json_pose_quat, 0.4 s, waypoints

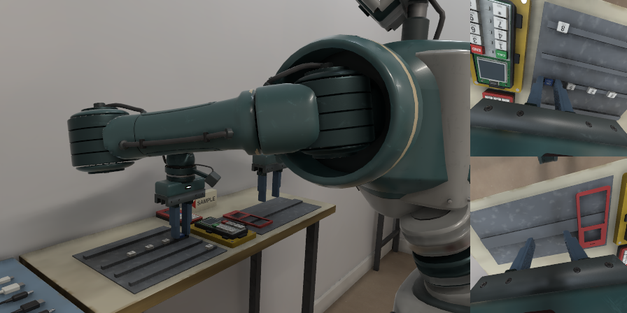R 424 -195 59, 0 0 -100, 0 100 0, 55. L 462 99 25, 0 0 -100, 0 100 0, 21. Base. Camera -149 642 341, 63 -76 -17, -76 -65 2
{"right": {"position": [0.424, -0.195, 0.059], "rotation": [0.001, -0.002, 1.000, 0.001], "gripper": 0.055}, "left": {"position": [0.462, 0.099, 0.025], "rotation": [0.001, -0.001, -1.000, -0.001], "gripper": 0.021}, "base": [0.000, 0.000, 0.000]}

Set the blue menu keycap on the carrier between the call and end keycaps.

{"right": {"rotation": [0.002, -0.001, 1.000, 0.003]}, "left": {"rotation": [-0.001, 0.000, -1.000, 0.000], "gripper": 0.010}, "base": [-0.001, 0.000, 0.000]}
